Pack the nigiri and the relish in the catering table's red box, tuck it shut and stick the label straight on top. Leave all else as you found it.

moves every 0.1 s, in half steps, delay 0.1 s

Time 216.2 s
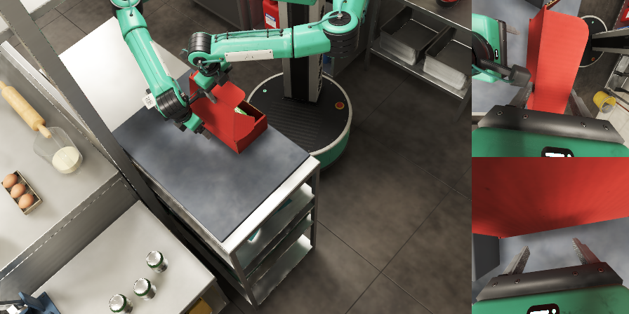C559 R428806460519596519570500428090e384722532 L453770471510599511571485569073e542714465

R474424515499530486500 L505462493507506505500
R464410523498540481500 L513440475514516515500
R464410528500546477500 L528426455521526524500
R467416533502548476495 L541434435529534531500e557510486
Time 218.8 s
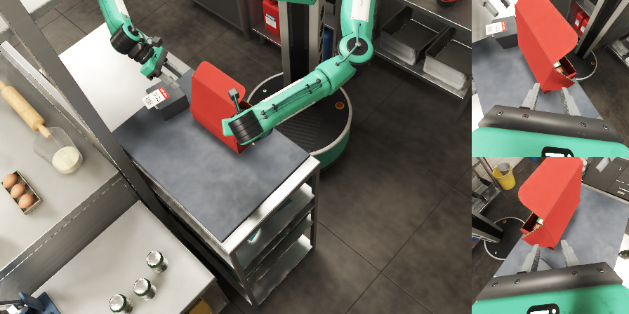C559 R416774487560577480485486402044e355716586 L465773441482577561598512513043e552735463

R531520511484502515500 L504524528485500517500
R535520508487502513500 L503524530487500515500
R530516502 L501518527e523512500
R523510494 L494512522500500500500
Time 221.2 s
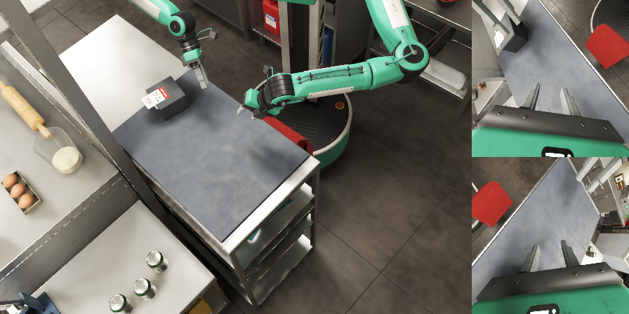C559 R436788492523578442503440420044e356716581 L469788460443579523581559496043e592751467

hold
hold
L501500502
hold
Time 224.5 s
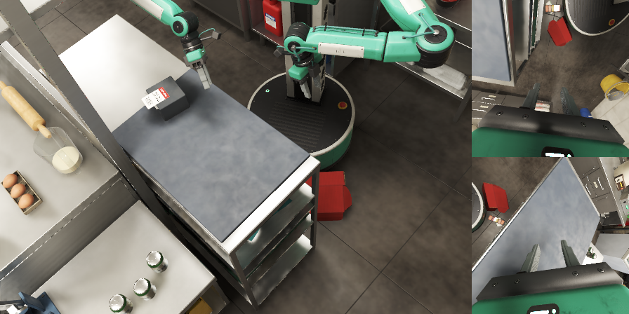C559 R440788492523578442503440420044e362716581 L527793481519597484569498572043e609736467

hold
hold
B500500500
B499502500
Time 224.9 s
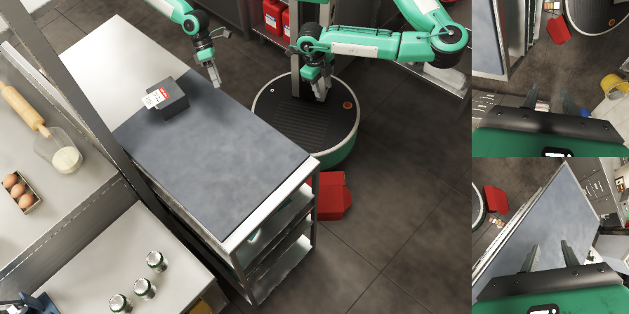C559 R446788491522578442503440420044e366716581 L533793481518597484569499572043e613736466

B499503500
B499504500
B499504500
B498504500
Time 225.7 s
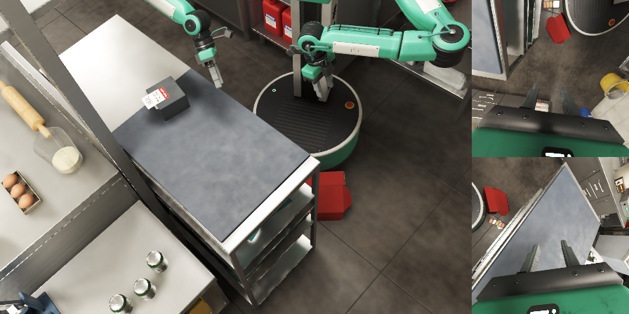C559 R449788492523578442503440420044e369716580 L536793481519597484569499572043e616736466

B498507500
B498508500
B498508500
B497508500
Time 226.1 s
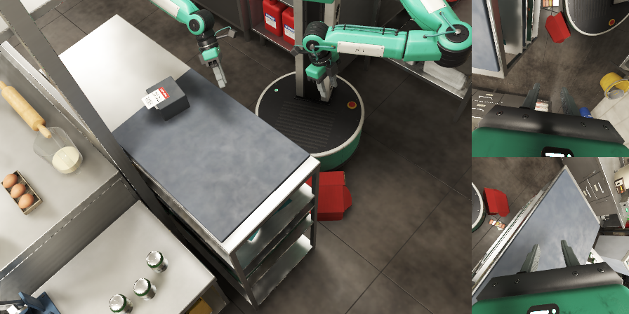C559 R452788491522578442503440420044e372716580 L539793481519597484569499572043e619736466

B497508500
B497509500
B497510500
B497510500
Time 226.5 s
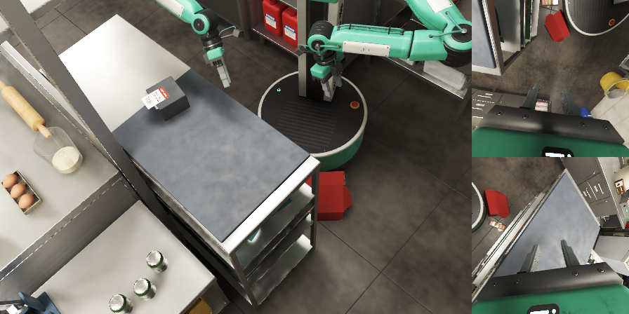C559 R456788491522578442503440420044e376716580 L543793481519597484569499572043e623736466

B497510501
B497510501
B496510500
B496510500
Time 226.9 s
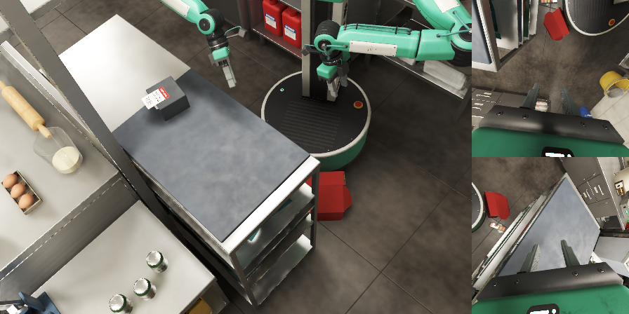C559 R460788491523578442503440420044e381716580 L547793480519597484569499572043e628736466

B497511500
B497511500
B496511500
B496511500
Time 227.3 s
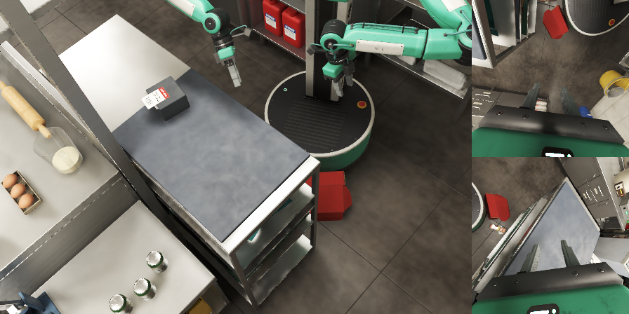C559 R465788491523578442503440420044e385716579 L552793480519597484569499572043e632736466

B497511500
B497510500
B496510500
B496511500
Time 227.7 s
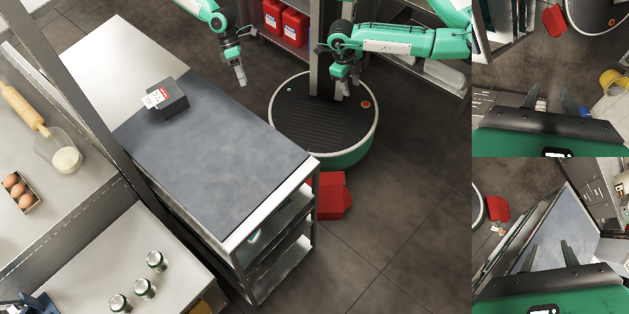C559 R470788490522578442503440420044e390716579 L557793480519597484569499572043e637736465

B497511500
B497510500
B497510500
B497510500
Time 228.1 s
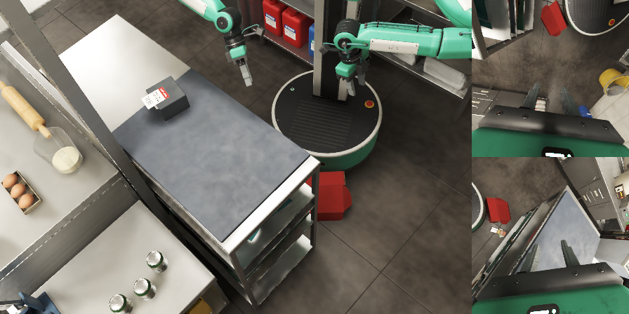C559 R474788490522578442503440420044e395716579 L561793480519597484569499572043e642736465

B497509500
B497508500
B497508500
B497508500
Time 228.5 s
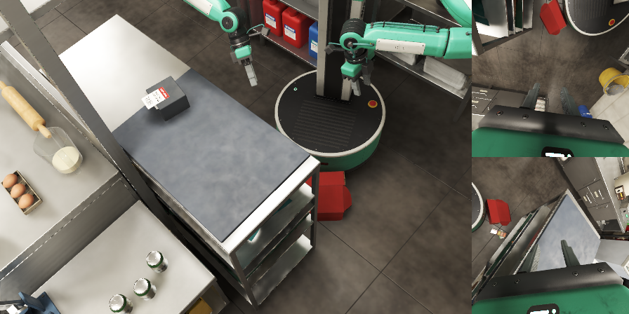C559 R478788490522578442503440420044e399716579 L565793480519597484569499572043e646736465

B498508500
B498508500
B498507500
B498506500
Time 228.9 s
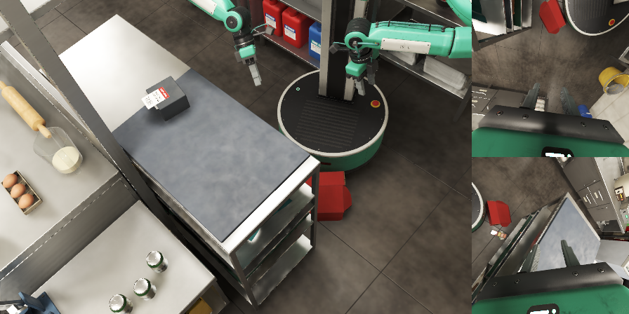C559 R482788490523578442503440420044e402716579 L569793480519597484569499572043e649736465

B498506500
B498506500
B498505500
B499504500
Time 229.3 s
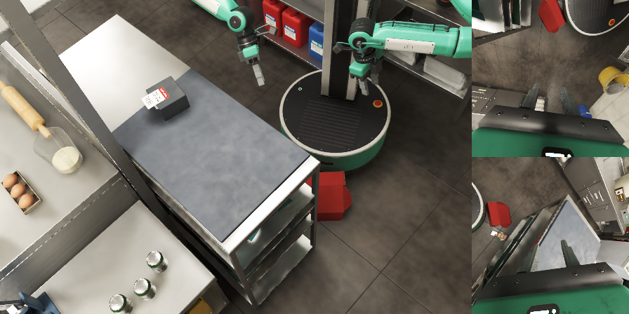C559 R484788490523578442503440420044e405716579 L572793479519597484569499572043e652736465

B499503500
B499503500
hold
B499502500
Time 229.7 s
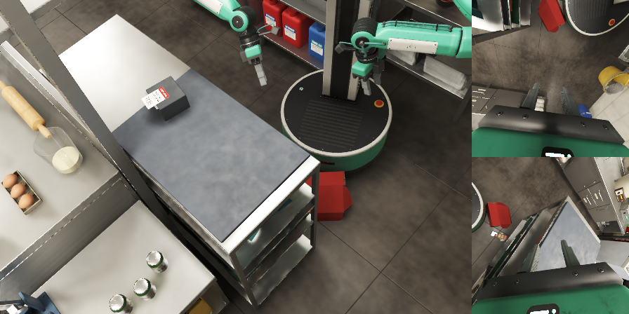C559 R486788490523578442503440420044e407716579 L573793479519597484569499572043e654736465

hold
hold
B498507500
B494520500
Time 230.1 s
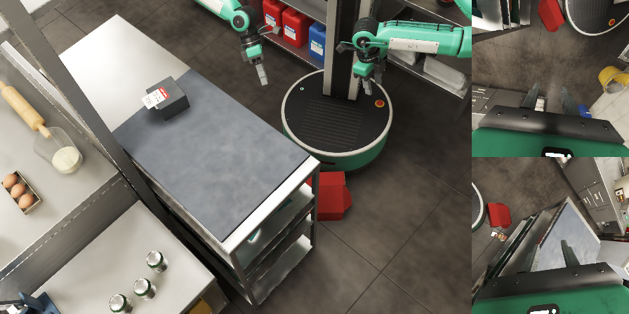C559 R487788490522578442503440420044e407716579 L574793480519597484569499572043e654736465

B489535500
B485547501
B482554501
B482554500
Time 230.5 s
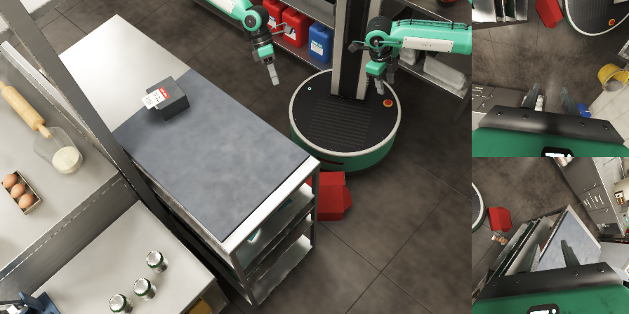C559 R500788489523578442503440420044e421716577 L587793479519597484569498572043e669736465

B484550500
B487540500
B491527500
B496513500
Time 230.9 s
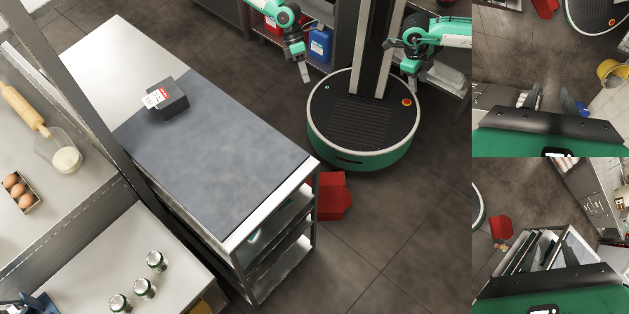C559 R524787488522578442503440420044e443716577 L611793478518597484569499572043e690736464

B500509494
B500515481
B500526466
B500538454
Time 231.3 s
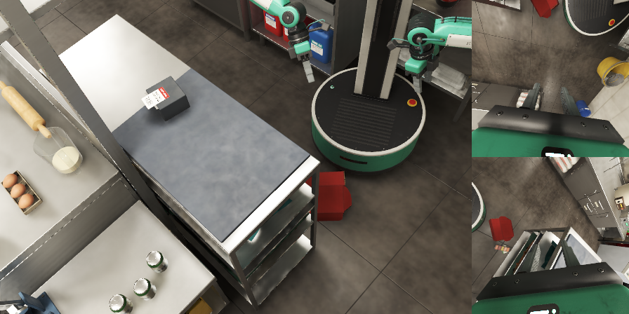C559 R526788489522578442502440420044e448716580 L612793477519597484570499571043e692736460

B500547444
B501554435
B502559428
B502563423
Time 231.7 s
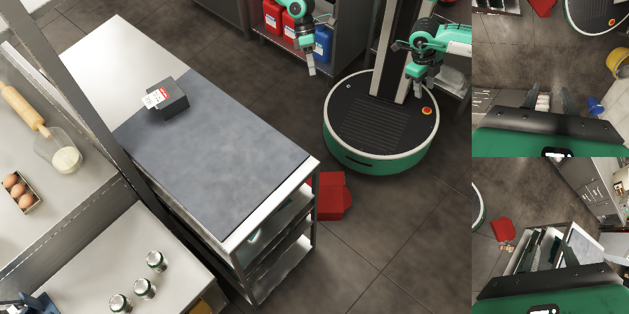C559 R528787496512578439489440421044e465716598 L612793471515597481581499558043e688736442

B502563422
B502561425
B501558430
B501553436
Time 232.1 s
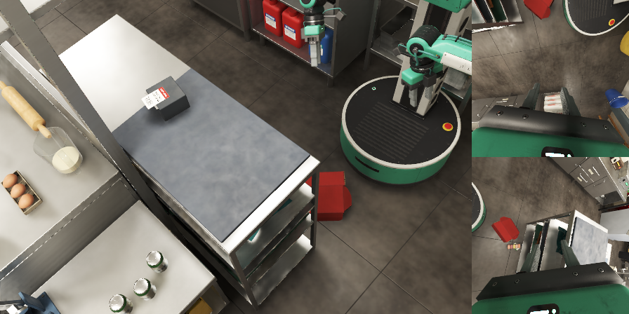C559 R532788506498578438471440425044e493716619 L608793462511597478592499539043e675736417

B501545445
B500535457
B499524470
B500512484
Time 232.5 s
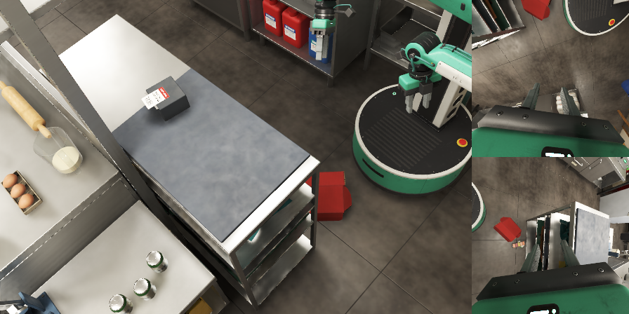C559 R536788511488578439460440431044e517716630 L604793456507597477597499523043e663736401

hold
hold
hold
hold
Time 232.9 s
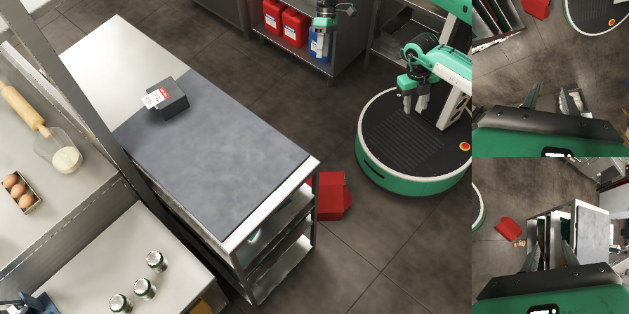C559 R536788513486578439457440432044e521716632 L603793456506597476598499521043e661736398

hold
hold
hold
hold
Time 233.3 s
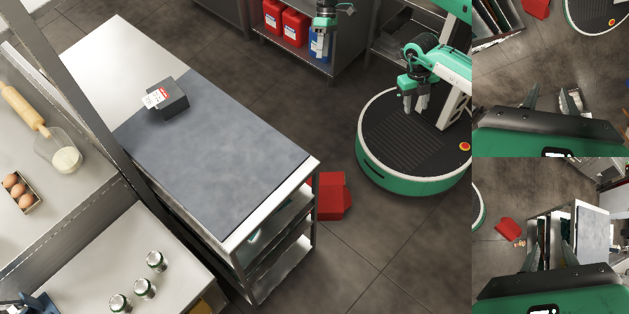C559 R537788513486578439458440432044e521716631 L603793455506597476598499521043e661736398

hold
R503502500 L503502500
R503510500e498512497 L503510500e500512500
R503518500e499520498 L503518500e500520500
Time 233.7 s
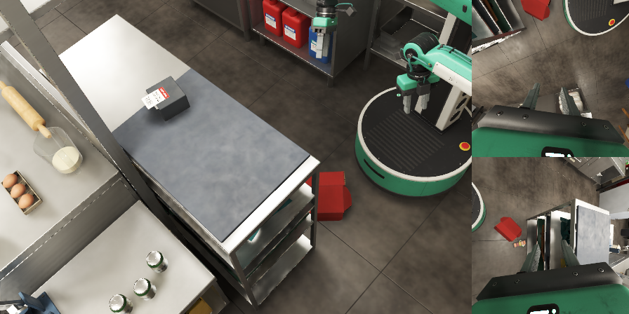C559 R537788513486578439458440432044e521716631 L603793456506597476598499521043e661736398

R501524502e499526498 L501524502e497528500
R503530500e499532498 L501530502e498534501
R503536500e498538497 L503538500e500538500
R503544500e499544496 L503544500e500542500
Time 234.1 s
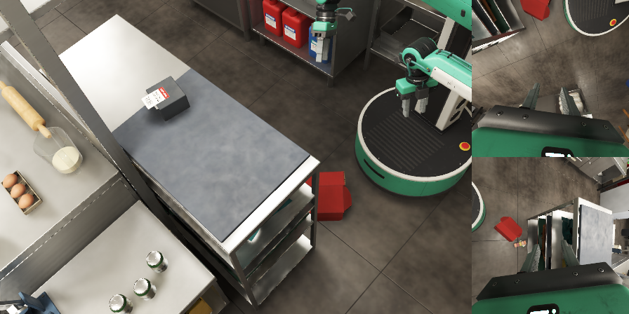C559 R537793513486578439458440432044e521721631 L603798456506597476598499521043e661742398

R503552500e499550496 L503550500e500548500
R501552502e498550497 L500550500e498550501
R501540502e499542498 L500542500e500544500
R503534500e499536498 L503536500e500538500
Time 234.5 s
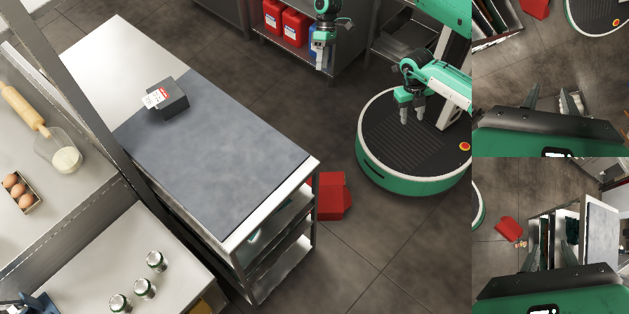C559 R537804513486578439457440432044e520731631 L603809456506597476598499521043e661751399

R503536500e499538496 L504538502e500540500
R503538500e499540498 L503538500e500540500
R501538502e499540498 L501538502e499538498
R501540502e499542498 L503540500e500542500
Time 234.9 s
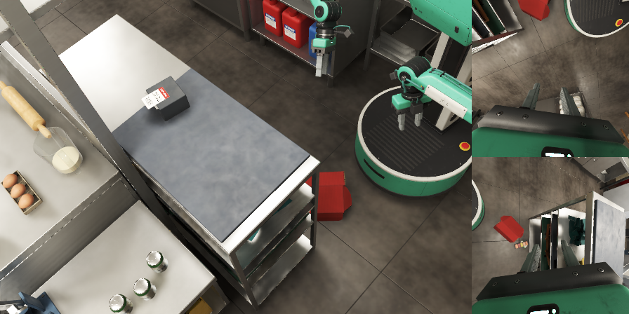C559 R537812513486578439458440432044e520739631 L603817456506597476598499521043e661760399

R503536500e500540497 L503536500e500542500
R503542500e499542496 L503542500e500544500
R503542500e499544496 L501544502e498546501
R503540500e498542497 L501540502e498542501
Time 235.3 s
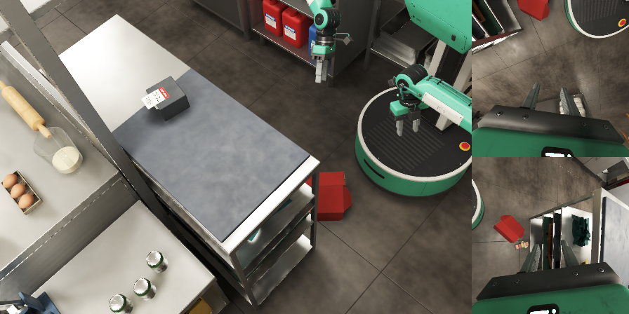C559 R537821513486578439458440432044e520748631 L603826456506597476598499521043e661768398

R500534500e499536498 L500534500e500536500
R501532502e499534498 L503532500e500534500
R503530500e499532498 L503530500e500534500
R503530500e500532497 L503530500e499532498
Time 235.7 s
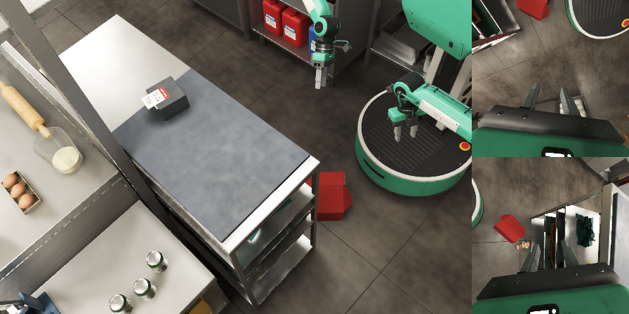C559 R536829513486578439458440432044e520756631 L603834456506597476598499521043e661777399

R503538500e500538497 L501538502e497540500
R503544500e499546498 L501544502e498546501
R503538500e499542498 L500540500e500542500
R500534500e499538498 L502536499e500538500
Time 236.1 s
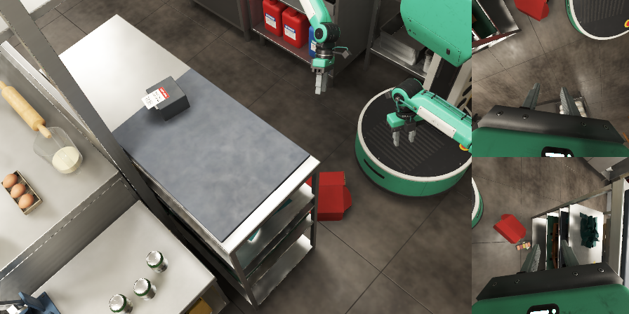C559 R537837513486578439458440432044e520765631 L603842456506597476598499521043e661785399

R501540502e499540498 L503540500e500542500
R501542502e499542498 L503540500e500542500
R503542500e498542497 L501540502e498542501
R502534499e499536496 L501536502e500538500
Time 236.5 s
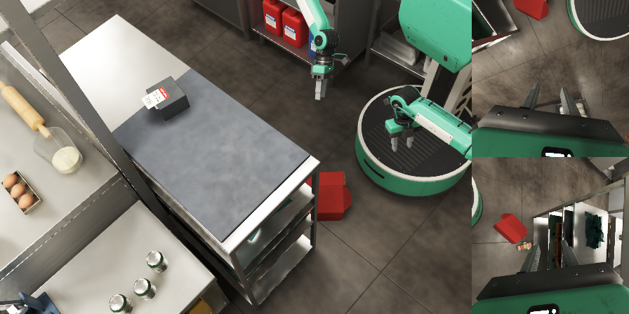C559 R537846513486578439458440432044e520773631 L603851456506597476598499521043e661793398

R503532500e499534498 L501534502e499536498
R501538502e499540498 L503540500e500542500
R501540502e499542498 L503538500e500542500
R500538500e499540498 L502536499e500540500
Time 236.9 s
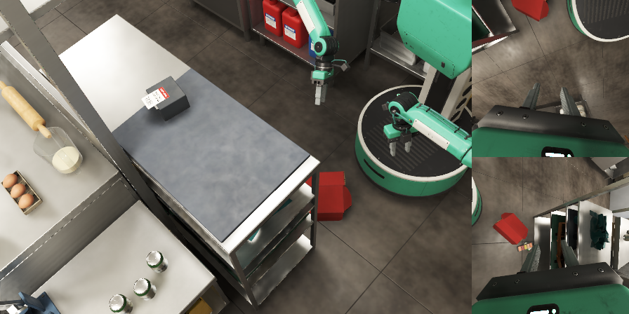C559 R537853513486578439458440432044e520781631 L603858456506597476598499521043e661801399

R502538499e499540498 L500538500e500540500
R503536500e499538498 L501538502e498540501
R503534500e499536498 L501536502e498536501
R501532502e499534498 L503532500e500534500
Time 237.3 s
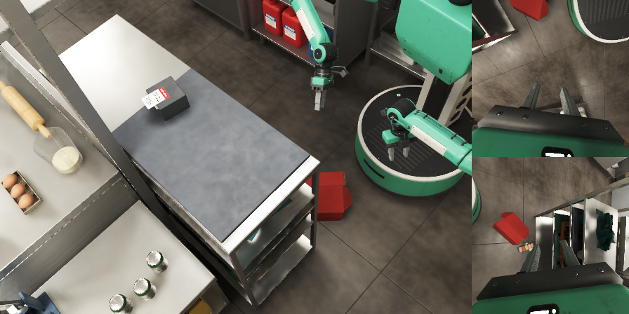C559 R537862513486578439458440432044e520790631 L603867456506597476598499521043e661810399

R501532502e499532498 L503532500e500534500
R501532502e499534498 L503532500e500536500
R502532499e499534498 L501532502e499534498
R502530499e499536498 L500532500e497536500
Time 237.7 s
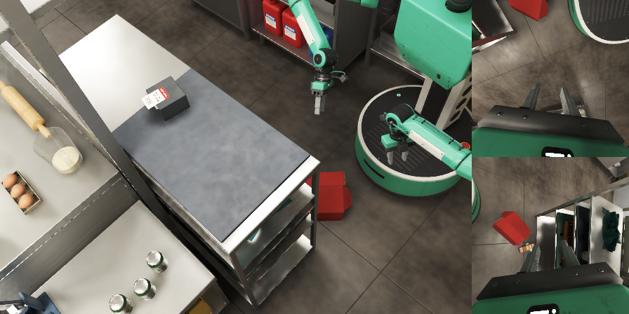C559 R537869513486578439458440432044e520797631 L603874456506597476598499521043e661817399

R503526500e500534500 L500528500e499536498
R501520502e498522501 L500518500e499524498
R501512502e499514498 L503512500e500514500
Le502506499
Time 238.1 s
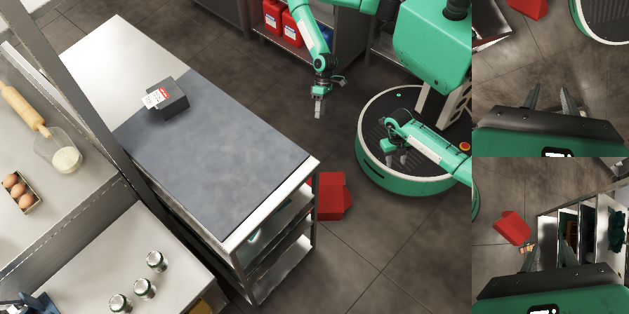C559 R537875513486578439458440432044e521803631 L603880456506597476598499521043e661824398

hold
R500500500
hold
hold
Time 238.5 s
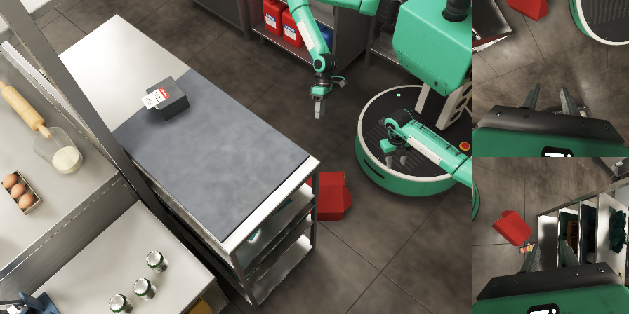C559 R537876513486578439458440432044e521804632 L603881456506597476598499521043e661824398

hold
R503502500 L501502502
R503508500e499508496 L501508502e498512501
R501516502e498516497 L500516500e500520500
R500524500e499524498 L500524500e500528500
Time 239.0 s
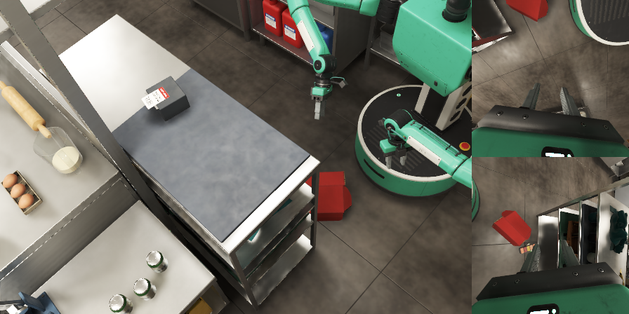C559 R537877513486578439458440432044e521805631 L603882456506597476598499521043e661825398

R500530500e499532498 L500530500e500532500
R503538500e499540498 L503538500e500538500
R503542500e499542498 L503542500e500542500
R503550500e498548497 L501550502e500548500
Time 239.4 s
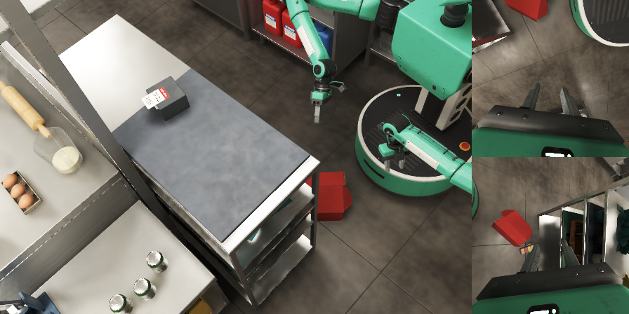C559 R537885513486578439458440432044e521811631 L603890456506597476598499521043e661832398

R500546500e498546497 L500548500e498546501
R500540500e499542498 L500540500e500542500
R503536500e499540498 L503536500e500540500
R503538500e499540498 L503538500e500540500
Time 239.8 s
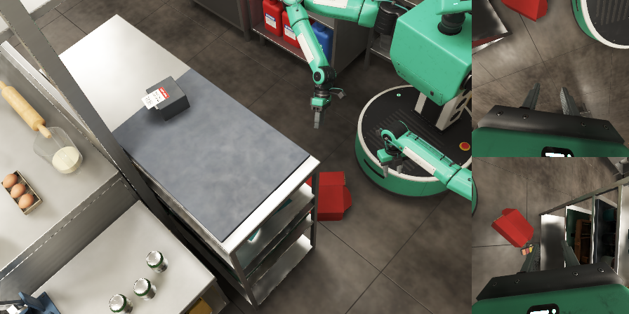C559 R537895513486578439458440432044e520821631 L603900456506597476598499521043e661841399

R501540502e499542498 L501542502e499542498
R500544500e499546498 L500544500e500546500
R501542502e499544498 L500542500e500544500
R503536500e499536498 L502536499e500538500
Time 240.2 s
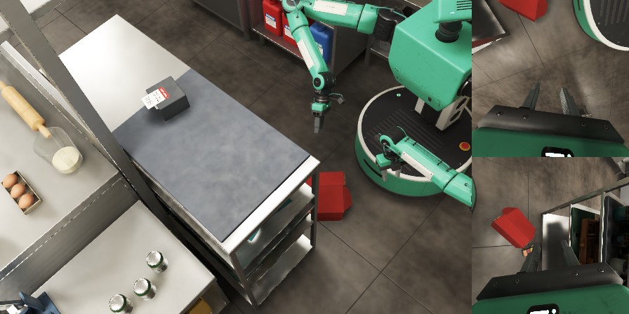C559 R537904513486578439458440432044e520830631 L603909456506597476598499521043e661850398

R503536500e499538498 L503538500e500540500
R500538500e499542498 L501538502e500542500
R500536500e499538498 L501534502e498538501
R500534500e499536498 L501534502e500536500
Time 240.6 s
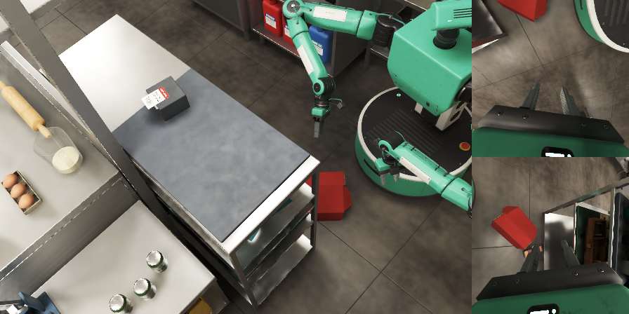C559 R537912513486578439458440432044e520838631 L603917456506597476598499521043e661858399

R503532500e499534498 L503534500e500536500
R501536502e499536498 L500536500e499538498
R501542502e499542498 L500542500e500544500
R500534500e499538498 L500536500e500538500
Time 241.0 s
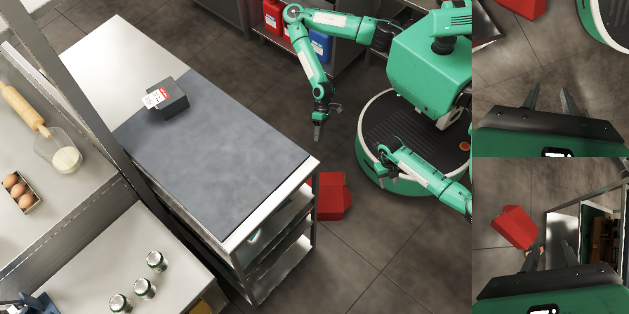C559 R537920513486578439458440432044e520846631 L603925456506597476598499521043e661866398

R502528499e499532498 L503530500e500532500
R502532499e499534498 L503532500e500534500
R501538502e499540498 L500538500e500540500
R501536502e499536498 L500534500e498538501
